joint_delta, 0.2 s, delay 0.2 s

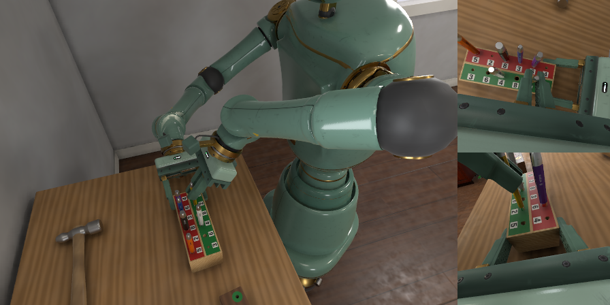R joints 71 1 -65 69 -96 53 -66, 534 202 33, -4 92 -39, 100 4 0, 70. L joints -30 134 38 131 -132 63 -105, 522 236 103, 58 2 -81, 4 -100 0, 7. Torso joints 233. Camera 540 654 620, -17 -69 -70, -96 28 -4

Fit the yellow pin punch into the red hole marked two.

R500501500502499498502490 L515497507497525506478493
